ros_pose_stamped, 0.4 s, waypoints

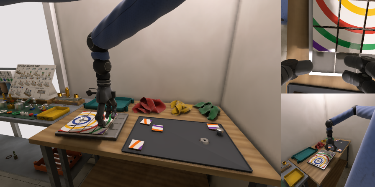R 605 -112 76, -1 1 -100, 90 43 0, 51, tips 0 -38 161, 15 36 163, -15 36 163. Base. Camera 225 -571 390, 79 54 -29, 56 -83 -1
pose: {position: {x: 0.6046, y: -0.1118, z: 0.0758}, orientation: {x: -0.532, y: -0.847, z: -0.001, w: 0.004}}
gripper: {position: 0.0513}
thumb: {thumb_x: 0.0000, thumb_y: -0.0375, thumb_z: 0.1613}
index: {index_x: 0.0152, index_y: 0.0363, index_z: 0.1626}
middle: {middle_x: -0.0152, middle_y: 0.0362, middle_z: 0.1625}
base: {forward: 0.0000, left: 0.0000, turn_left: 0.000}

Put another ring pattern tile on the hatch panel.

pose: {position: {x: 0.7037, y: -0.2207, z: 0.0772}, orientation: {x: -0.546, y: -0.838, z: 0.000, w: 0.002}}
gripper: {position: 0.0507}
thumb: {thumb_x: 0.0000, thumb_y: -0.0376, thumb_z: 0.1613}
index: {index_x: 0.0152, index_y: 0.0365, index_z: 0.1627}
middle: {middle_x: -0.0152, middle_y: 0.0365, middle_z: 0.1626}
